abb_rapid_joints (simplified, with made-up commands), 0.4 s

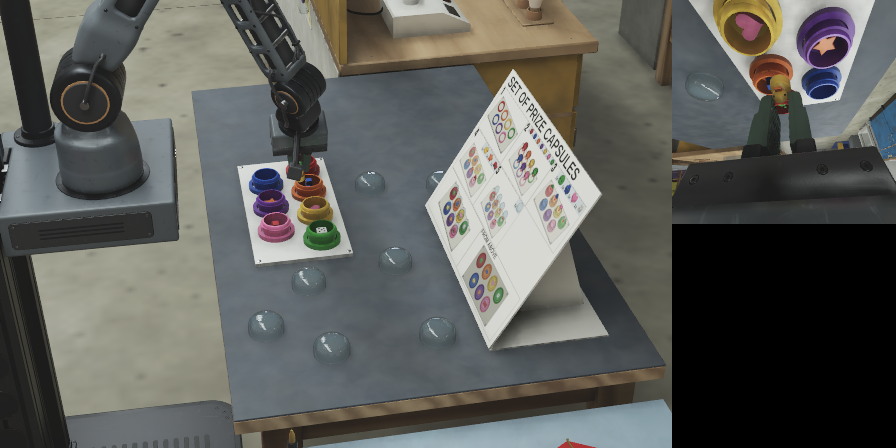R joints 3 25 130 42 33 49, 399 49 101, 0 37 -93, -100 -1 0, 13. Torso joints 583. Base. Camera 245 -1666 1084, 11 83 -55, 99 -14 -2
MoveAbsJ [3.5,25.3,130.1,42.4,33.4,48.6], v10, fine, tool0;
g_MoveTo 12.6;
Set_torso [582.7];
Set_base [0.0,0.0,0.0];

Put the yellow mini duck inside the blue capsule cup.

MoveAbsJ [-9.5,21.9,139.4,57.6,26.2,44.6], v300, fine, tool0;
g_MoveTo 10.9;
Set_base [0.1,0.0,0.0];
